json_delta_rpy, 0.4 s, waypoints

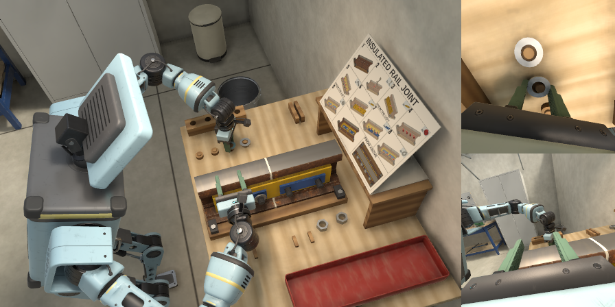R 486 -50 264, 0 100 1, 100 0 0, 60. L 532 271 20, 0 -1 -100, -48 -88 1, 40. Base. Camera 456 -765 1316, 4 61 -79, 97 -22 -12

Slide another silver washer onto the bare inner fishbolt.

{"right": {"position": {"x": -18.4, "y": -1.2, "z": -0.1}, "rotation": {"roll": 0.0, "pitch": -0.1, "yaw": 0.0}}, "left": {"position": {"x": -3.1, "y": -12.8, "z": 39.7}, "rotation": {"roll": -4.4, "pitch": 1.2, "yaw": 1.2}, "grip": 0.27}, "base": {"forward": 0.0, "left": -0.1, "turn_left": 0.0}}
